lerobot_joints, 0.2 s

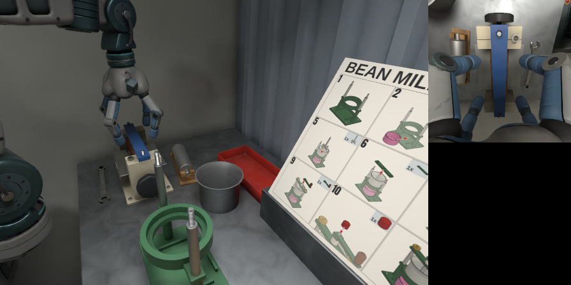R joints 16 -40 -6 108 0 79 -106, 488 76 160, 0 0 -100, -65 76 0, 91, tips 0 -54 158, 56 0 158, 0 56 158, -56 0 158. Torso joints 518. Base. Camera 366 -527 431, 45 75 -48, 85 -52 -2
{"j1.pos": 15.5, "j2.pos": -39.7, "j3.pos": -6.2, "j4.pos": 107.8, "j5.pos": -0.1, "j6.pos": 78.6, "j7.pos": -106.1, "grip.pos": 57, "thumb_x.pos": 0.0, "thumb_y.pos": -54.4, "thumb_z.pos": 157.6, "index_x.pos": 55.8, "index_y.pos": 0.0, "index_z.pos": 157.8, "middle_x.pos": 0.0, "middle_y.pos": 55.9, "middle_z.pos": 157.8, "ring_x.pos": -55.9, "ring_y.pos": 0.0, "ring_z.pos": 157.6, "t1.pos": 518.2, "forward.pos": 0.0, "left.pos": 0.0, "turn_left.pos": 0.0}

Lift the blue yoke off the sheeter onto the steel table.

{"j1.pos": 15.7, "j2.pos": -40.0, "j3.pos": -5.9, "j4.pos": 109.3, "j5.pos": -0.1, "j6.pos": 76.8, "j7.pos": -106.0, "grip.pos": 44, "thumb_x.pos": 0.0, "thumb_y.pos": -42.6, "thumb_z.pos": 157.5, "index_x.pos": 43.7, "index_y.pos": 0.0, "index_z.pos": 157.8, "middle_x.pos": 0.0, "middle_y.pos": 43.8, "middle_z.pos": 157.8, "ring_x.pos": -43.9, "ring_y.pos": 0.0, "ring_z.pos": 157.6, "t1.pos": 518.2, "forward.pos": 0.0, "left.pos": 0.0, "turn_left.pos": 0.0}
